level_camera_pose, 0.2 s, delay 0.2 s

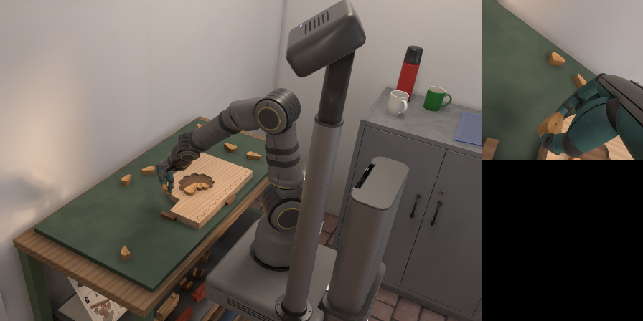R -172 854 1189, 0 100 -1, -61 1 79, 17, tips 13 19 104, 13 59 105, 6 37 53. Base. Camera 948, 4 53 85, 100 -7 0
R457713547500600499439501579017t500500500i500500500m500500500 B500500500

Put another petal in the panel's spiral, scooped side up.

R470714557501600499423501563001t500508498i501493499
